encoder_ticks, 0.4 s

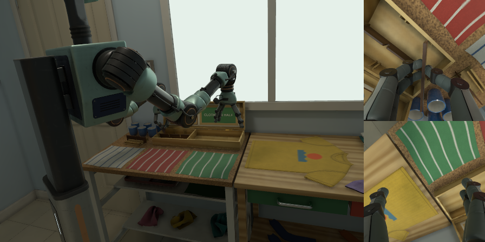R joints 44 -14 71 -11 -116 -85, 607 -129 205, 0 0 -100, 0 100 0, 126, tips 0 -75 146, 12 74 147, -12 74 147. L joints 25 15 85 14 -110 -23, 537 335 106, 0 0 -100, -93 37 0, 0, tips 0 7 144, 12 -9 146, -12 -9 146. Torso joints 784. Base. Camera -257 -913 599, 57 76 -30, 77 -62 -10
2551,1891,2857,1923,733,1080,126,0,-75,146,12,74,147,-12,74,147,2331,2215,3010,2209,802,1782,0,0,7,144,12,-9,146,-12,-9,146,784,0,0,2048

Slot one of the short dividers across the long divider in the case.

2551,1891,2857,1923,733,1080,126,0,-75,146,12,74,147,-12,74,147,2370,2160,2961,2152,815,1618,0,0,-14,132,12,10,136,-12,9,137,784,0,0,2048
